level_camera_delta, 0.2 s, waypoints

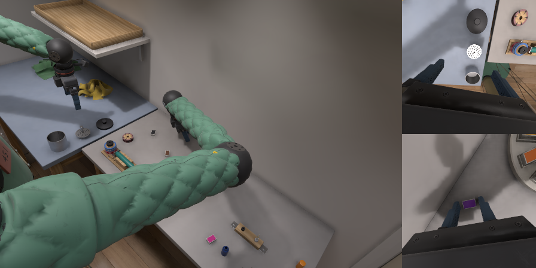R 21 833 906, 34 94 3, 10 0 -99, 43. L -462 669 894, 0 100 0, 62 0 -79, 110. Camera 853, 7 67 74, 99 -10 0

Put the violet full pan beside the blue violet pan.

R501500499500500500460
